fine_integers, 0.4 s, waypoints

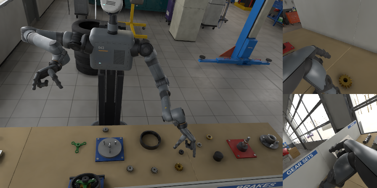R 502 -299 434, 85 32 -42, 41 -90 15, 71, tips 17 -13 122, 29 105 124, 6 44 75, -13 40 67. L 635 447 102, 47 -23 -85, -47 -88 -2, 71, tips 17 13 122, 29 -105 124, 6 -44 75, -13 -40 67. Base. Camera 1276 1 1034, -77 16 -62, 10 99 13
50160,-29902,43447,-24770,-6624,-16261,7081,1680,-1296,12184,2895,10490,12353,560,4380,7487,-1312,4039,6666,63536,44715,10182,28285,-7123,8100,7077,1686,1295,12185,2896,-10492,12352,560,-4373,7485,-1306,-3980,6691,0,0,0

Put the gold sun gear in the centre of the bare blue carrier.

50162,-29904,43420,-24771,-6626,-16258,7117,1682,-1267,12195,2906,10495,12350,560,4393,7518,-1293,4032,6743,63024,45916,9281,27769,-4911,8750,7113,1683,1261,12197,2906,-10495,12350,560,-4385,7516,-1294,-3981,6680,-1,0,3
